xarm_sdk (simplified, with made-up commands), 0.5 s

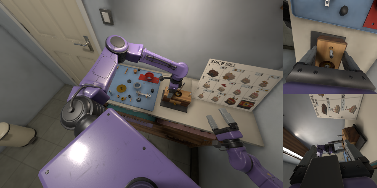R 490 -147 179, 67 74 0, 0 0 -100, 94. L 526 127 93, 0 0 -100, 92 39 0, 79. Base. Head 40 58. Camera 103 44 661, 41 34 -85, 64 -77 0
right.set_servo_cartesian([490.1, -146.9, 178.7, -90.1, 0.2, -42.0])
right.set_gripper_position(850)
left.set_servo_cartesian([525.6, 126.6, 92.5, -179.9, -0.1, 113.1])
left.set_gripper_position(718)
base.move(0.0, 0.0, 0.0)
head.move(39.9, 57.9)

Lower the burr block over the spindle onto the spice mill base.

right.set_servo_cartesian([489.9, -147.0, 178.7, -90.0, 0.2, -41.9])
left.set_servo_cartesian([525.0, 125.9, 92.4, -180.0, -0.1, 113.1])
left.set_gripper_position(850)
